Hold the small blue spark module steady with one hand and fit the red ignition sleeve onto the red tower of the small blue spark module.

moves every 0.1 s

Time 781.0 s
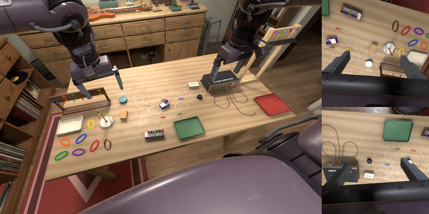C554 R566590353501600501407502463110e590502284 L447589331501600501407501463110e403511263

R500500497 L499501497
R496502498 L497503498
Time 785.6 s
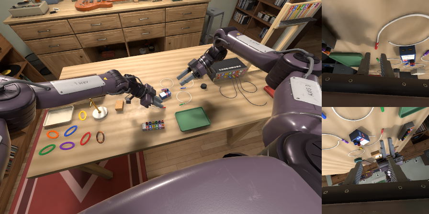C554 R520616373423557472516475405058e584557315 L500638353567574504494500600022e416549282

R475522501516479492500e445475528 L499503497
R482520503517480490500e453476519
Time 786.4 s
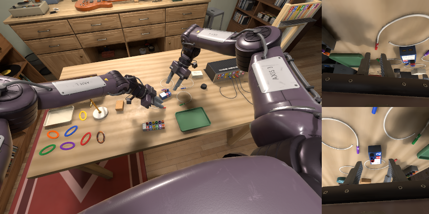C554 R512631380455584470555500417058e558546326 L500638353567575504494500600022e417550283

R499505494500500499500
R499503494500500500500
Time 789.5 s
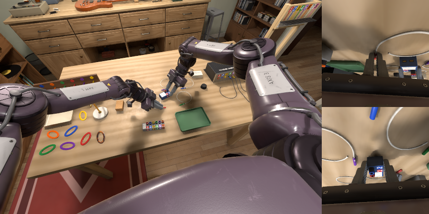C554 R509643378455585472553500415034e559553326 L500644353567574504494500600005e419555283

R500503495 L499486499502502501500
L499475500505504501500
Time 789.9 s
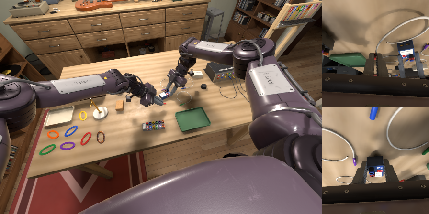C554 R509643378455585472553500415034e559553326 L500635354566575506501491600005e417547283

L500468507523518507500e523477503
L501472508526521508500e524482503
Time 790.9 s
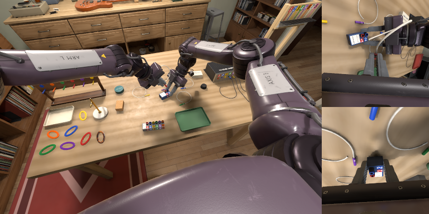C554 R509643378455585472553500415034e559553326 L503613368554577536577438517005e420529280

L500503511526522516500e525515510
L500506510526522517500e524517510
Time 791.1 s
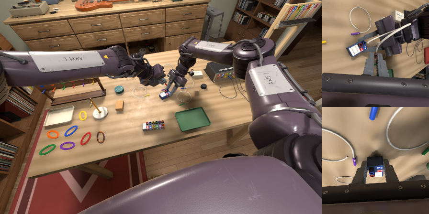C554 R509643378455585472553500415034e559553326 L503613371551575542584447492005e421531281

L499510510526522517500e524519510
L499514509526522518500e524521510
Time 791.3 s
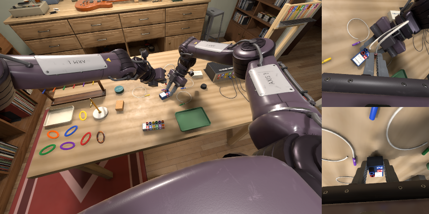C554 R509643378455585472553500415034e559553326 L503615374549573548587462468005e421533282

L499518507524520518500e523525510
L499523506520516516500e524531511
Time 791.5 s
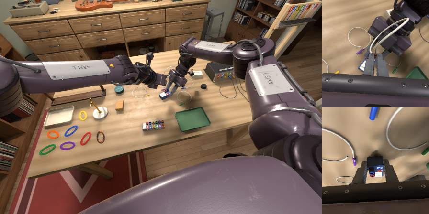C554 R509643378455585472553500415034e559553326 L504618376547570554584481450005e421537282

L499526504515512512500e525531510
L499524502508507507500e524530508
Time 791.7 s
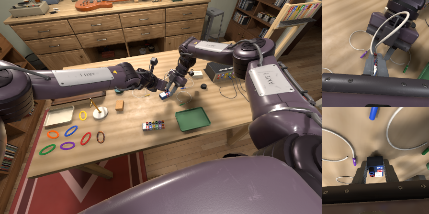C554 R509643378455585472553500415034e559553326 L504624377546568558580496441005e422542283

L499519501504503503500e523528507
L498513499
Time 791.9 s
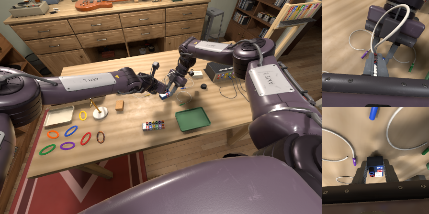C554 R509643378455585472553500415034e559553326 L504628378546567558579500438005e422547284

L498508498
hold
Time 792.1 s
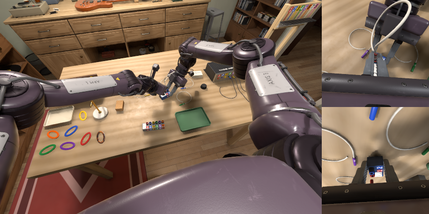C554 R509643378455585472553500415034e559553326 L504630378546567559579500438005e422548284

hold
hold
hold
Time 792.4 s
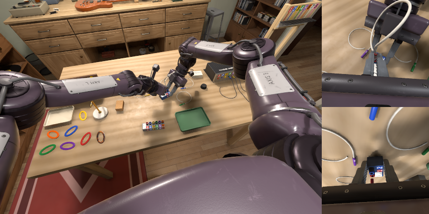C554 R509643378455585472553500415034e559553326 L504630378546567559579500438005e422548284

hold
L496502497500501500500
hold
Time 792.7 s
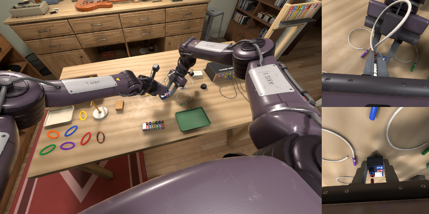C554 R509643378455585472553500415034e559553326 L504630378546567558578500438005e422548284

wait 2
L498501498
hold
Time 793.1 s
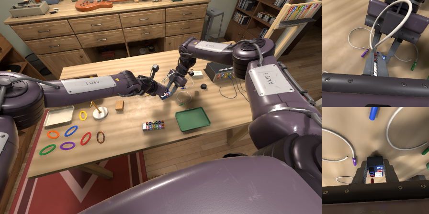C554 R509643378455585472553500415034e559553326 L504630377547567558578500438005e421548284

L499503498
L499504498
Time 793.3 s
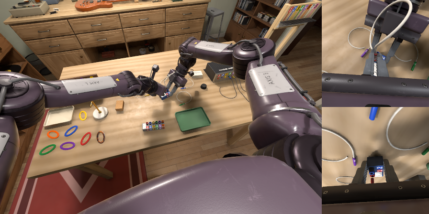C554 R509643378455585472553500415034e559553326 L504631377547567558578500438005e422548284

L499504498
L498504498
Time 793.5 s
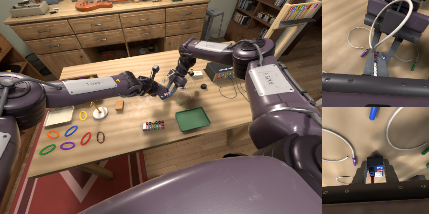C554 R509643378455585472553500415034e559553326 L504631377547567558578500438005e422549284

L498504498
L498505498
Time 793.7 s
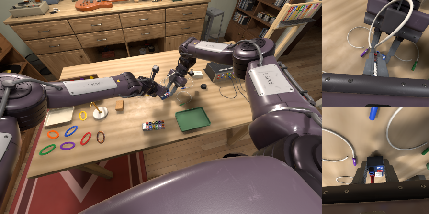C554 R509643378455585472553500415034e559553326 L504632377547567558578500438005e422549284

L498505498
L498505498e523513505
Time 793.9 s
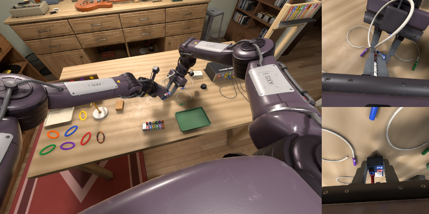C554 R509643378455585472553500415034e559553326 L504632377547567558578500438005e422550284

Le521514504
hold
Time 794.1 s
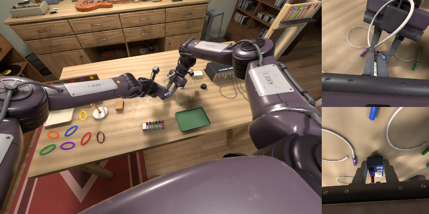C554 R509643378455585472553500415034e559553326 L504633378547566559578500438005e421551284

hold
L498505498
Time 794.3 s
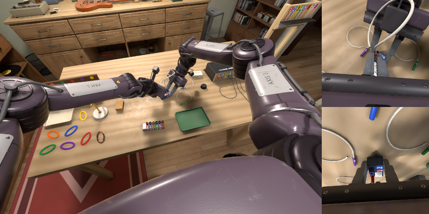C554 R509643378455585472553500415034e559553326 L504633378547566559578500438005e421551284

L498508498
L497510498
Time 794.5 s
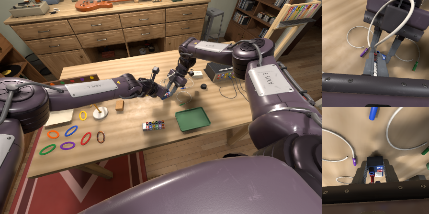C554 R509643378455585472553500415034e558553327 L505633378547566559578500438005e421552284

R499503495 L497512497
L497514497
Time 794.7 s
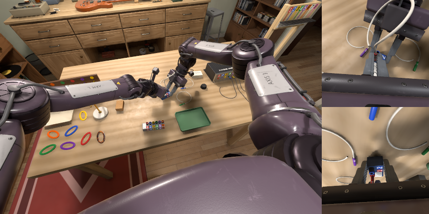C554 R509643378455585472553500415034e558553327 L505634378547565559578500438005e421553285

L497514497
L497514497
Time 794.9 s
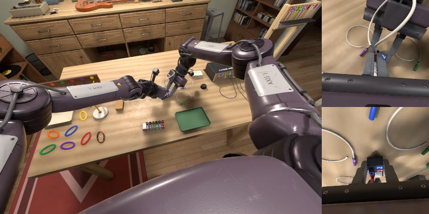C554 R509643378455585472553500415034e558553327 L505635378548565559578500438005e422553285

hold
hold
L497506497
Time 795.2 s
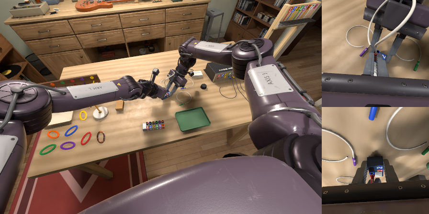C554 R509643379455585472552500415034e558553327 L505635378548565559578499438005e422553285

L497502497
L497500497
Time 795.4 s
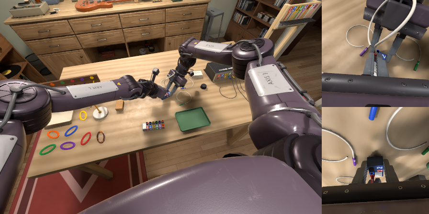C554 R509643378455585472553500415034e558553327 L504634378547566559578499438005e422553284

L497498498
L497497498
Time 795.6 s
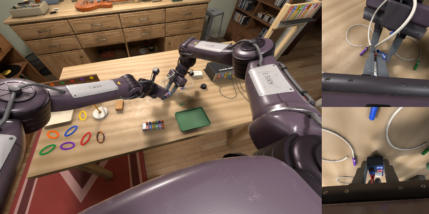C554 R508643378455585472553500415034e558553326 L504634377547567558578500438005e422552284

hold
R500503495500500499500
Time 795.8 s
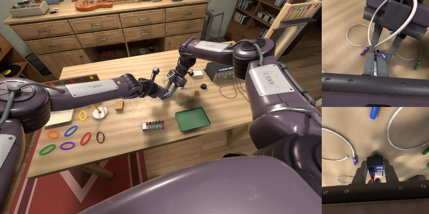C554 R508643378454584472553501415034e559553326 L504634377546567558578500438005e422552284

hold
hold
L499500498
